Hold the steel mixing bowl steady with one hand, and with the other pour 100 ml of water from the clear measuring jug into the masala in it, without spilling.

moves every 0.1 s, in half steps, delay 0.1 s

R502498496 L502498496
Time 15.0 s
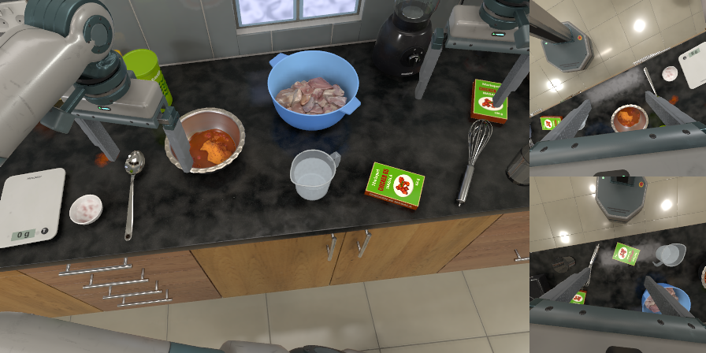C558 R581639372500600500402500521128e646584318 L440633338500600500402500521128e413573257

R502502498 L502502496
R502514498e494518502 L502512498e500516506
R502530498e494534502 L502528498e500532506
R502548498e496550502 L502546498e500548506
R502562498e498562504 L502562498e499560506
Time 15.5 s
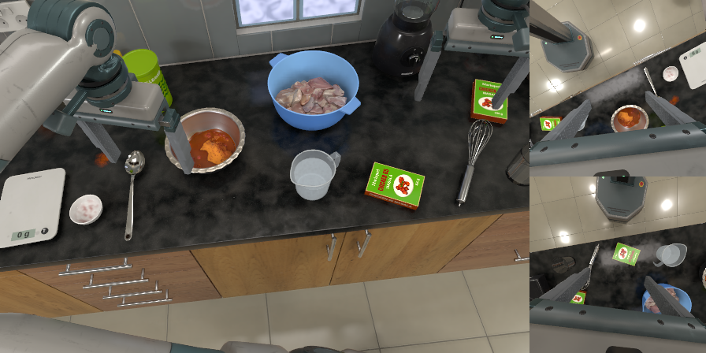C558 R581642372500600500402500521128e646588318 L440636338500600500402500521128e413577257

R502564496e498564504 L502566498e496562504
R502558496e498560502 L502558496e498558504
R502552496e496556502 L502552496e500556504
R502554496e496558502 L502552496e500556504
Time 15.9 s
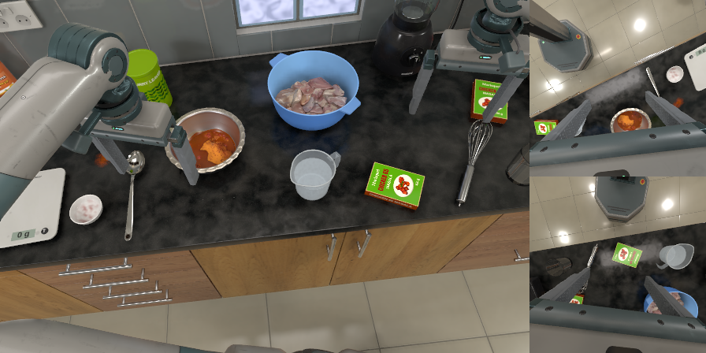C558 R581652372500600500402500521128e647597319 L440647338500600500402500521128e413587257

R502554498e494558502 L502552496e500556506
R502552498e494556502 L502550498e500554506
R502548498e494554502 L502548498e500554506
R502548498e496554502 L502550498e500554506
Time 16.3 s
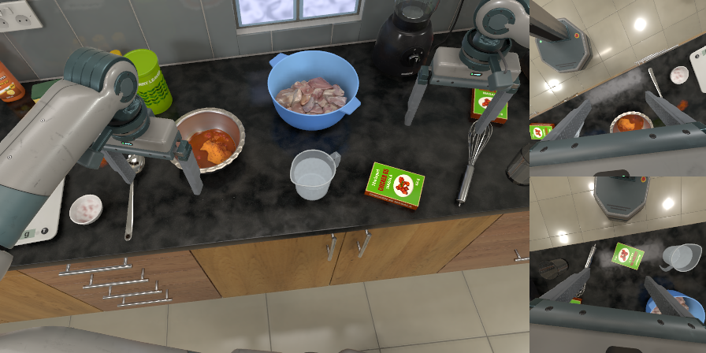C558 R581661372500600500402500521128e647606319 L440655338500600500402500521128e413595257

R502546496e494554500 L502548496e500552504
R502538498e492550499 L502538496e504548504
R502524498 L502522498
hold
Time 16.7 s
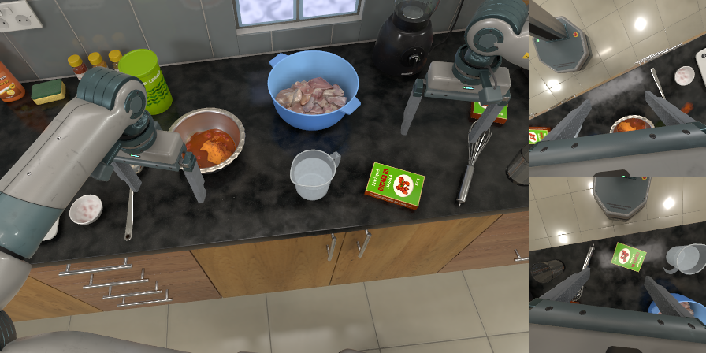C558 R581668372500600500402500521128e646613318 L440663338500600500402500521128e413603257

R502502496
L502500496
hold
hold
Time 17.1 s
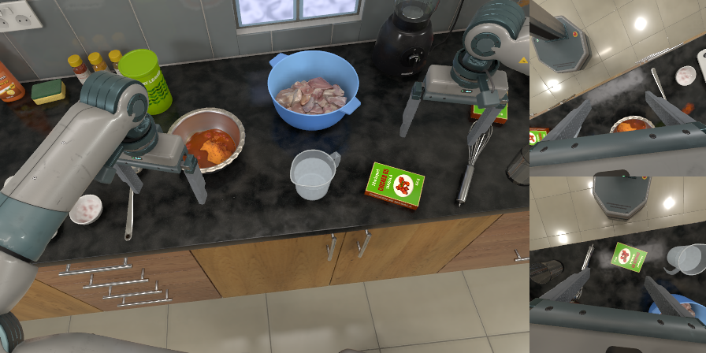C558 R581669372500600500402500521128e646614318 L440663338500600500402500521128e413603257

hold
R495500490498506500500 L498498502
R484502479494514502500 L495500510500498500500
R467504463488528505500 L486500523500496498500
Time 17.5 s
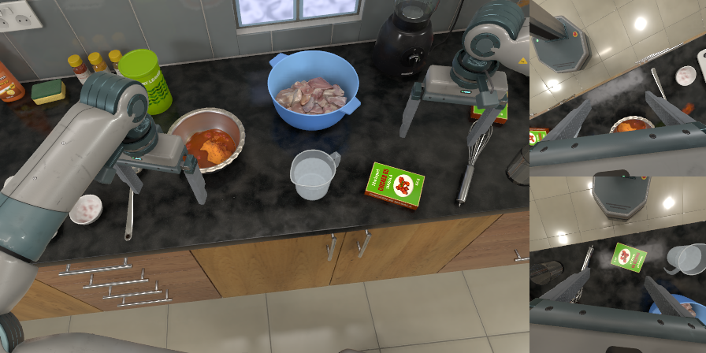C558 R579670370500600498403500525128e646614318 L440663339500600500402500520128e413603258

R447508446483544507500 L477502536502494496497
R430510432475558510500 L470504549502494496500
R419512422471570514500 L465506559501492494497
R415514421471574518500 L461508565501490494500
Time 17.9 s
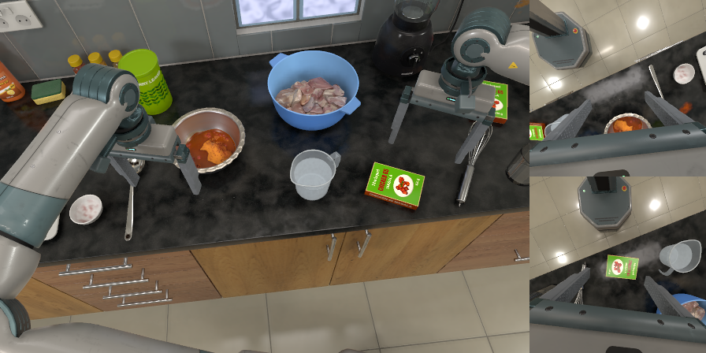C558 R568672360491599487416500554128e643615319 L435664347503600500401503517122e413604263

R415516425472578522500 L461508567501490494495
R416518431474578526500e532520499 L461510567501490494500
R418518437476580530500 L461510567501490494493
R421520446479580532500 L461512567501488494500
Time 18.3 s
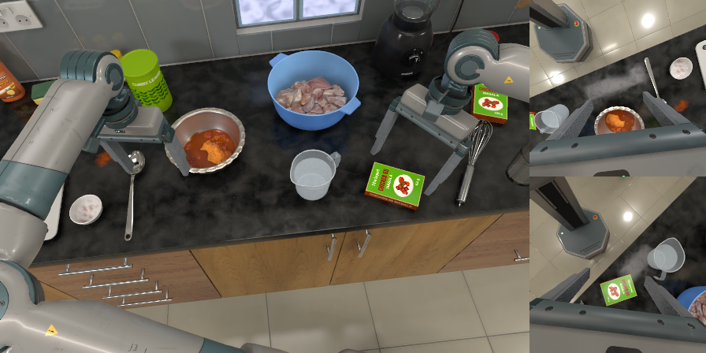C558 R555675350471594482446499584128e647618320 L428666358507600500401507511110e415605272

R424520452483578534479 L463514567501488494491
R428522460487578537500 L463516567501486492500
R433522467491578537500 L465518567501486492490
R440524477495578539500e546478476 L467520567503486492500
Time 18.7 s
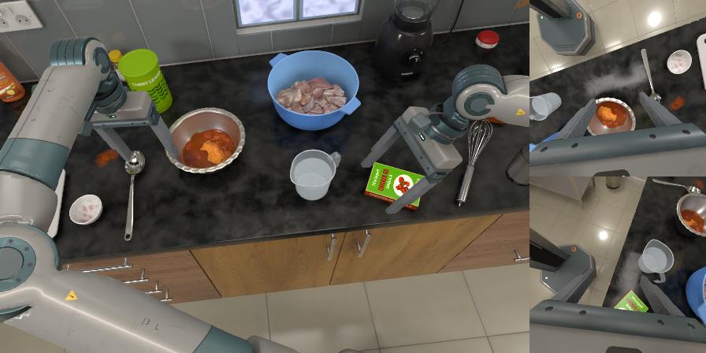C558 R544678345452587492481499598107e656619318 L423669368512599500401512505091e418606282

R446522482499576538500 L469522565503486492488
R459518487501562532500e507430467 L474520552501488494500
R471512490502548526500e487422469 L481516540501490494500
R479508494504536520500 L486514529502492496500
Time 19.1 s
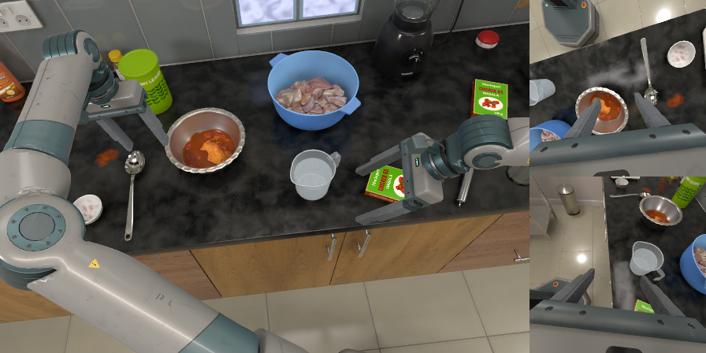C558 R536682343438577513519499598107e658609313 L419672378516599502401516498079e421608292

R486508495503532516500 L490512525502492496500
R488508497503530514500e460438477 L490512523502492496486
R488512495503530514500e476482496 L492512525502492496500
R488516495503530514500e500542524 L492516525502492496500
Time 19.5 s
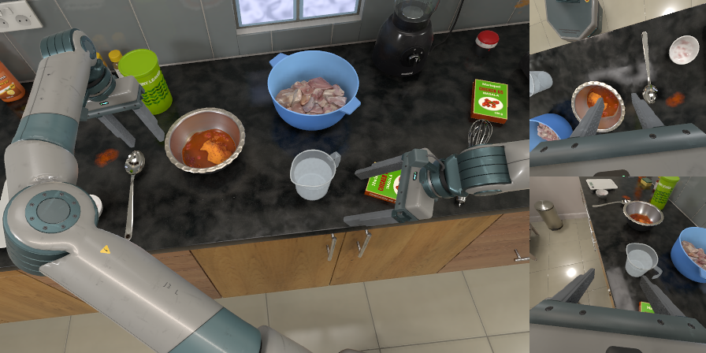C558 R534684343435571527537499593107e653599309 L416675382519598503402519493065e423610296

R488516499505534516500 L494518527501490494500
R486512505507536515500 L494520527501490494500
R487512511511540517500 L494524527501488492490
R485516515516552521500 L497536532501484490500
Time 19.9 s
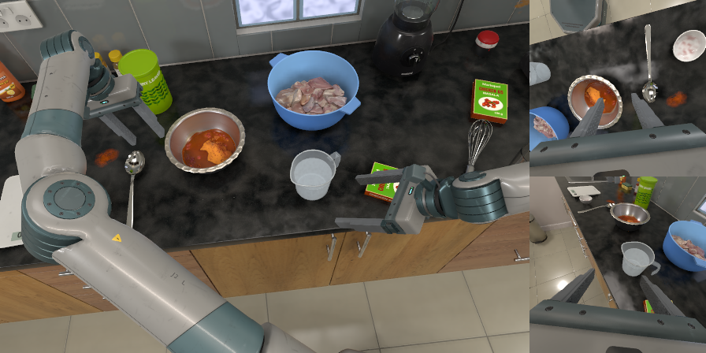C558 R532687344436566539552499585107e655613316 L416678387522598504403522488055e425613301

R486522519520562524500e441634559 L499548534501480488497
R488520521520562524500 L504552530501480488500
R492514519520554522500 L508546521501482488500
R497508514515542515500 L509534509
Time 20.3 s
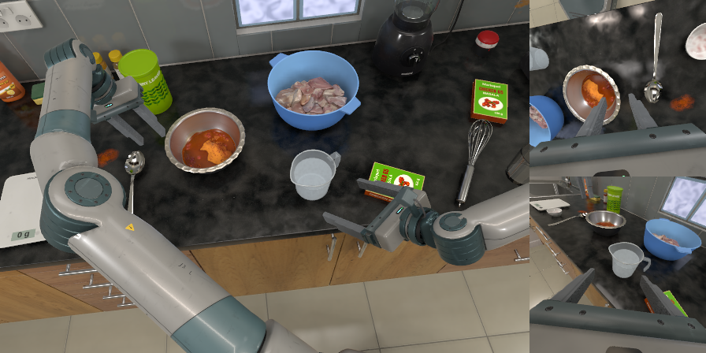C558 R530691348447553566578500562107e646632324 L416687392528596507407529478052e426618307

R501506508511528509500 L510520503501492494500
R502502504506516505500
hold
hold
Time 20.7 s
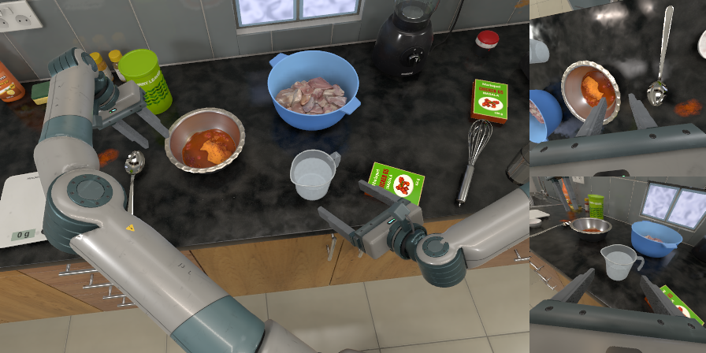C558 R530692348452549573584500555107e640637326 L416689393530595508408531476052e425620307

hold
L502498496
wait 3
R502498496 L503496494
R504496496 L503494494
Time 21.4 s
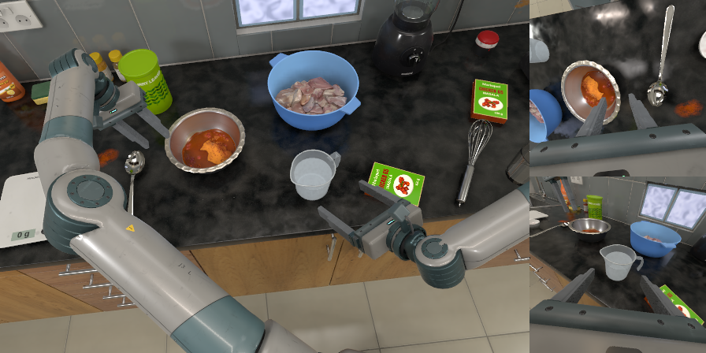C558 R530692349452549573584500555107e639637326 L417689393530595508408531476052e425620307

L503494494
hold
hold
hold
R496504504 L504502496
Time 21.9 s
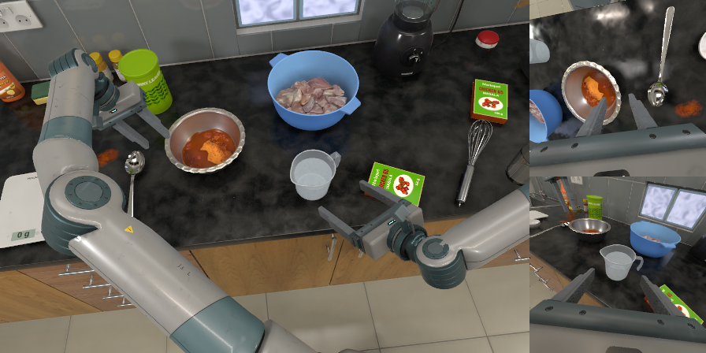C558 R530692348452549573584500555107e640637326 L417689392530595508408531476052e425620306

R491514513e490510503 L506508498
R479530532e482524505 L510520499
R470546549e472536506 L514530503
R461556561502502500500e471548510 L516538505
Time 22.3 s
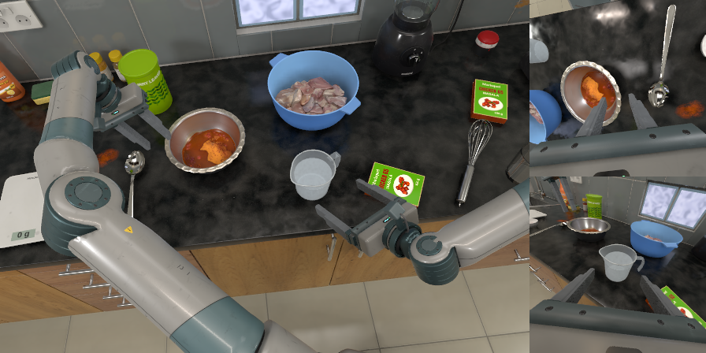C558 R526697354452549573584500554107e637640327 L418693393530595508408531476052e425621306

R459558568e465550509 L518542504500500500497
R458558570e462548507 L518542502
R457556568 L518542501500500500497e505514512
R461548561 L516536501
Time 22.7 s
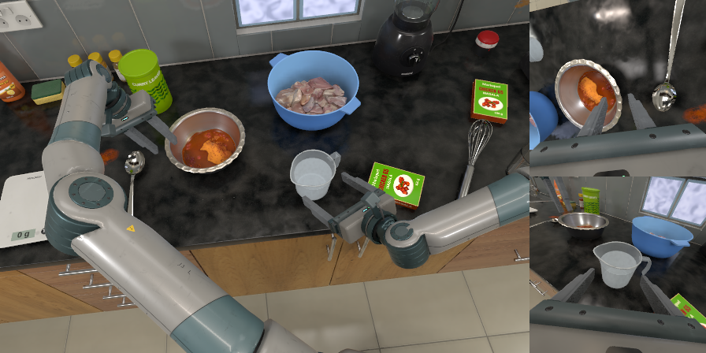C558 R520706364453548574584500554107e632647328 L420699394530595508408531476046e424623307

R466538553 L512528501500500500497
R477526538 L510520499
R484516525 L508514497502500500497
R491506513 L506506498
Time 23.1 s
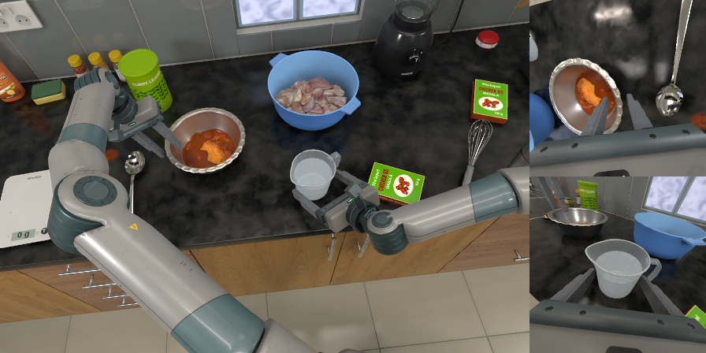C558 R515711372453548574584500554107e628652328 L422704394530595508408531476040e425624308

R496502504 L504500496500498500497
hold
R502498500500500500497 L502498498500500502497
hold
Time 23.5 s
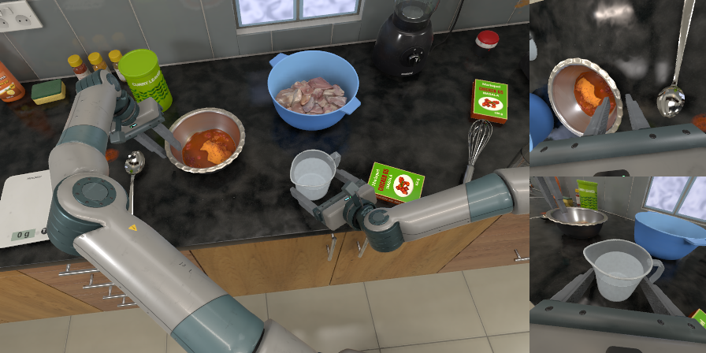C558 R515711372453548574584500554104e627653328 L422704394530595508408531475034e424624308

R502498498500500500497 L502498498500500500497
L502496496500500500500
R502498498500500500497 L504496496500500500497
R502498498
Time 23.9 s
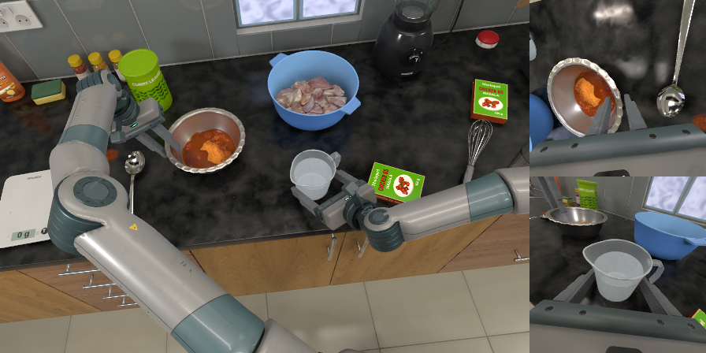C558 R515712372453548574584500554098e627653328 L422704394530595508408531475028e425624308

R502498498500500500497 L502496496500500500497
hold
R502498498500500500497 L502496498500500500497
hold
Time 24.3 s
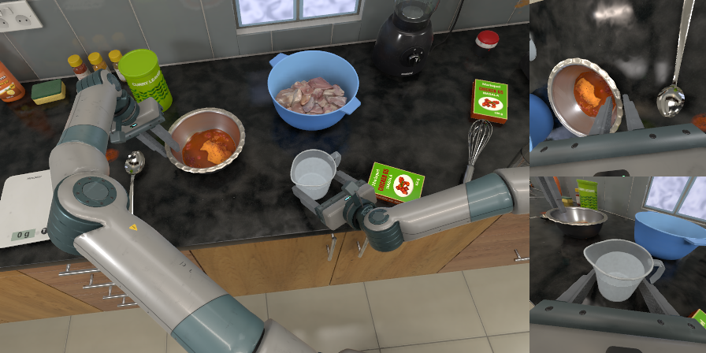C558 R515712372453549574584500554094e627653328 L422704394530595508408531475022e425624308

L504496498500500500497
hold
L502496496502500500497
hold
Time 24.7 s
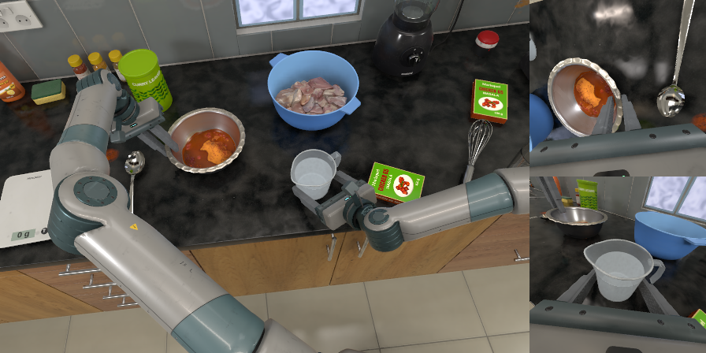C558 R515712372453549574584500554094e627653328 L422704394530595508408531475017e425624308

L504496496500500500497
hold
hold
hold
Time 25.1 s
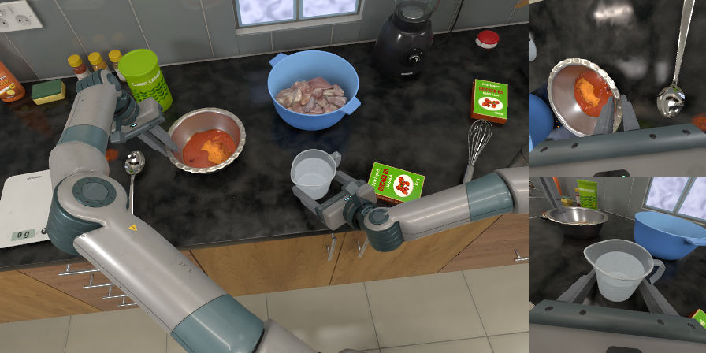C558 R515712372453549574584500554094e627653328 L422704394530595508408531475016e424624308

R502490498500500500490 L506498496
R502480496500500500490 L509498493
R502458496500500500490 L517496489
R500436496e500454498 L527496484
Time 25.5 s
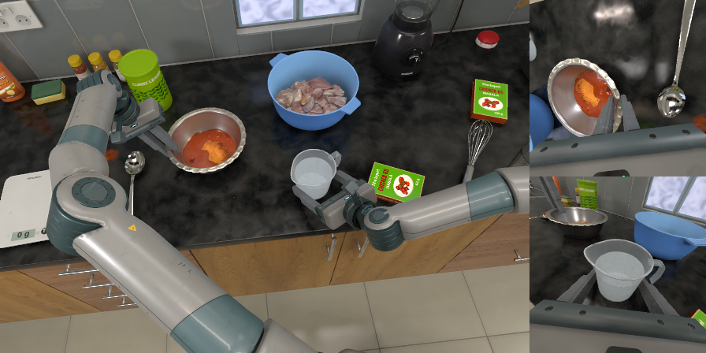C558 R515709372453549573584500554094e628651328 L423704394530595508408531475017e424624307

R492410501502494502500e504434496 L536496477
R485394507502488502500e509422493 L546496472
R469388519504478500500e507416489 L553496467
R456396530506468498500e501420488 L557496465
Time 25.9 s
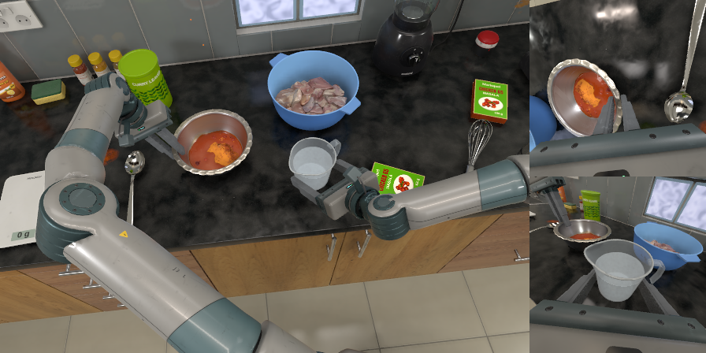C558 R512694374448549570580499560094e629640328 L430704390530595508408531475016e422621302

R445416539511464493500 L561496465
R440436547517462489500 L561496465
R434458554521464486500 L561496467
R429476560525466484500e431470492 L555496467
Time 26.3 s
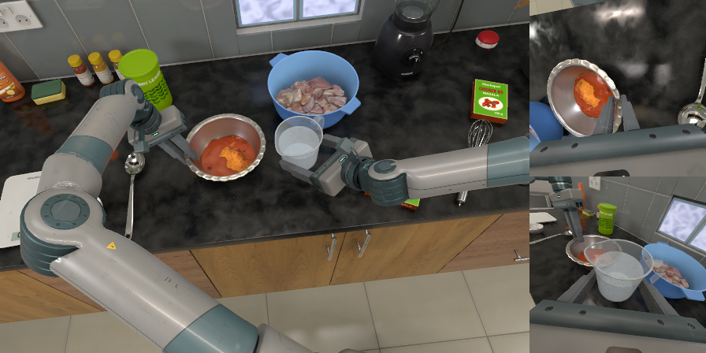C558 R501685382438548562566489575094e626630326 L439704385529595508408530475016e420619297

R423490567527468484500e413484493 L548496472
R419504569529472486500e399498492 L540496475
R421512567525478488500e397520495 L530496479
R429516560519484490500e407538496 L523496486
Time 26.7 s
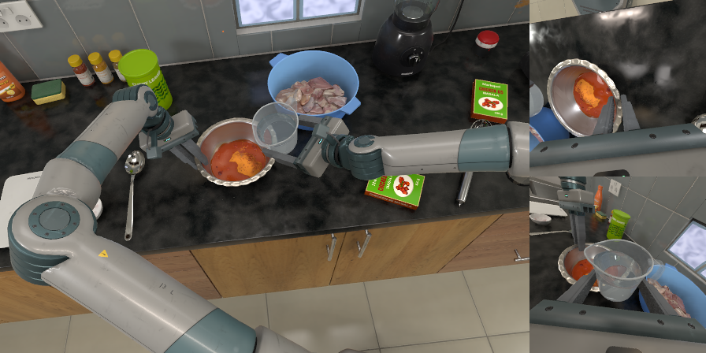C558 R489686393432545558552474581094e612627324 L445704382530595508408531475016e418617294

R442516549514490495500
R455516538510494497500
R470512525e452538498
R479508516e466534499
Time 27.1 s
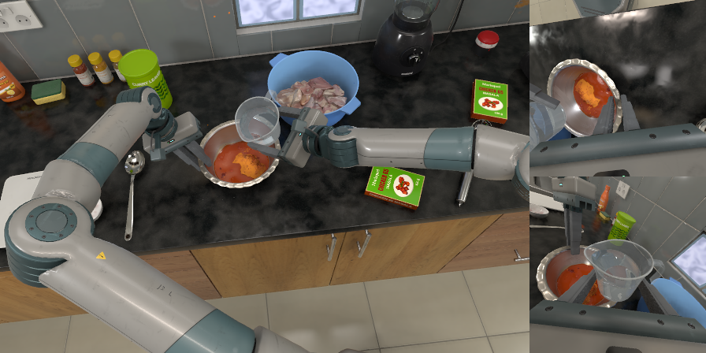C558 R481689400431544558549468581094e602633324 L446704382530595508408531475016e418617294

hold
hold
R502498498
hold
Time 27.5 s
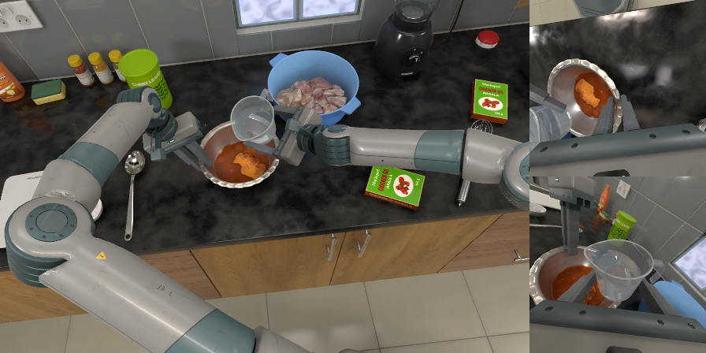C558 R480689401431544558549468581094e600635324 L446704382530595508408531475016e418617294

hold
hold
hold
hold
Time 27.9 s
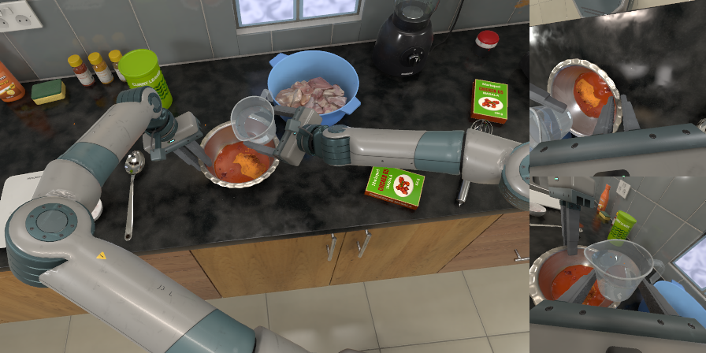C558 R480690401431544558549468581094e600636324 L446704382530595507408531475016e418617294

hold
hold
R504492500514498497500
R506486505525498492500
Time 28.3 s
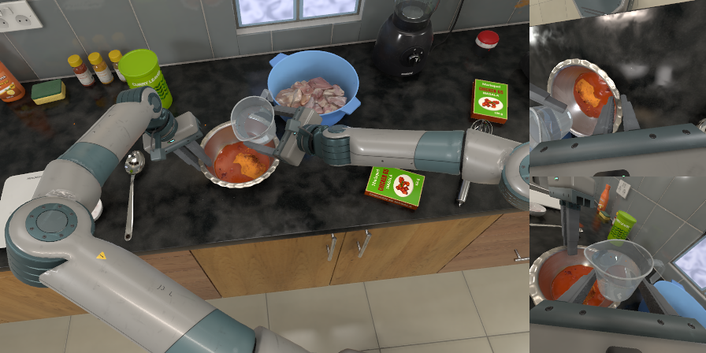C558 R480689401431543559548465581094e600636324 L446704382530595508408531475016e418617294

R507486507535498487500
R507486507537498485500e503546508
R504488504531500487500
R504488502521500492500
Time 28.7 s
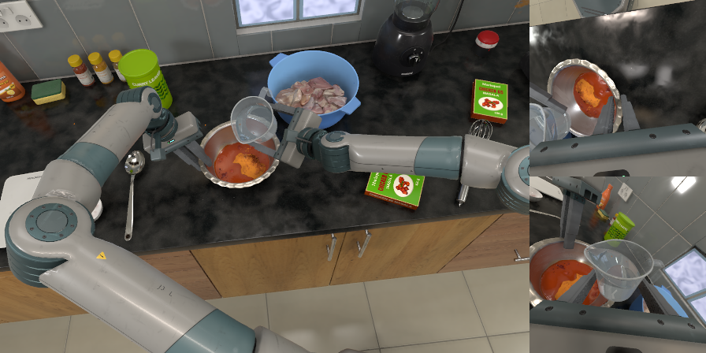C558 R481688403434537566544447573094e602642325 L446704382530595507408531475016e418617294

R504488500514500497500
R504490498510500497500
R504492498508500497500
R502492498508500497500
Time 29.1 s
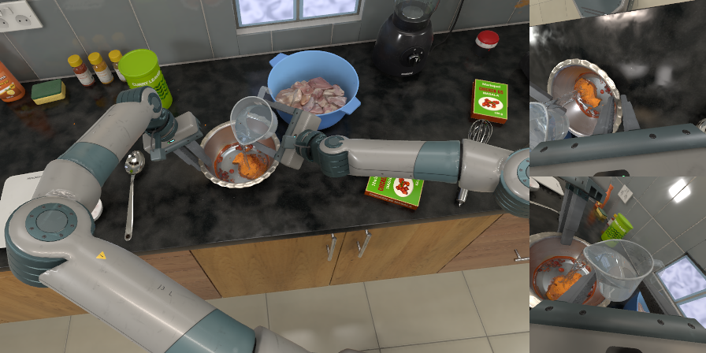C558 R481687403435534568543443570094e602644326 L446704382530595508408531475016e418617294

R502492498508500497500
R502490496508500497500
R504490496508500497500
hold
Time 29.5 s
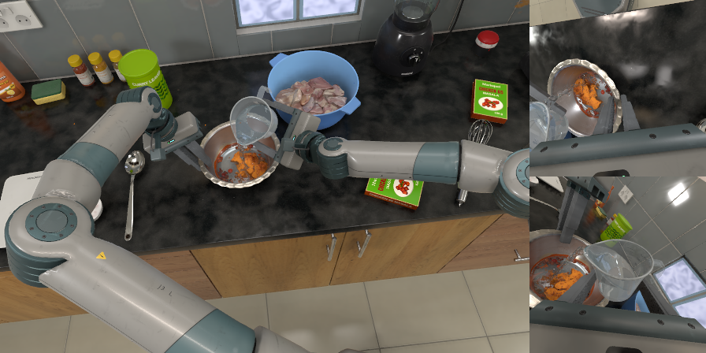C558 R481687403436533569542439567094e602644326 L446704382530595508408531475016e418617294

R504492498508500497500
hold
R502494498508500497500
R502494498
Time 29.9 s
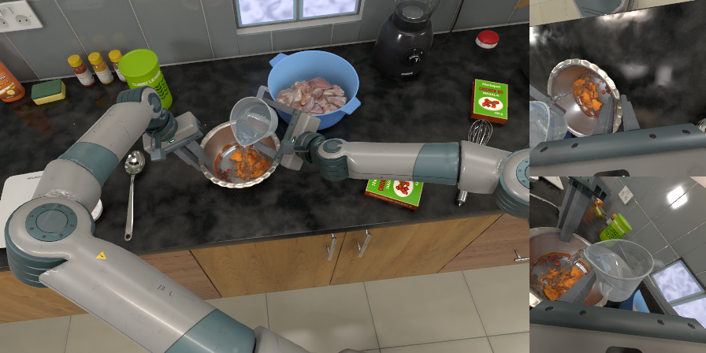C558 R481686404436531570541436565094e602644326 L446704382530595508408531475016e418617294

R502494498508500499500
R502494498504500500500e498518500
R502500496490500505500e500524502
R501504492475500512500
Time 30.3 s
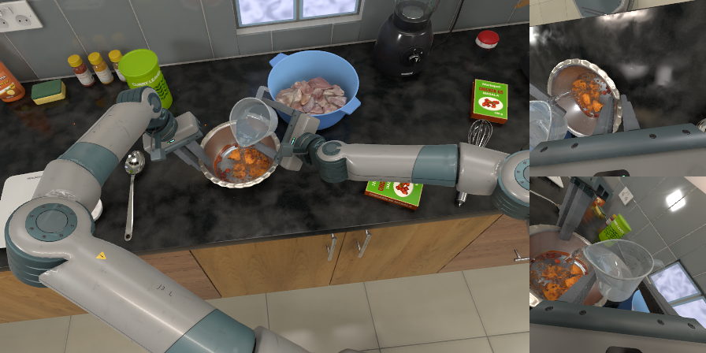C558 R481687404436532570541437566094e602646326 L446704382530595508408531475016e418617294

R501508488463500519500
R499506486458500522500
R497508482456500522500e494476497
R495506482456500522500
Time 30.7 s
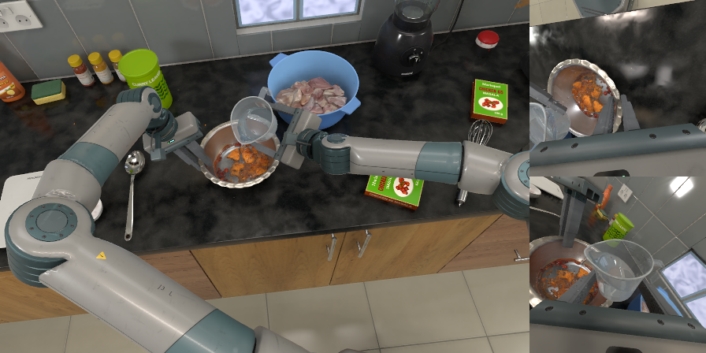C558 R480689402432540561546459578094e603646326 L446704382530595508408531475016e418617294

R495504482461500519500
R497500484469500515500
R499496486479500510500
R499494490487500507500
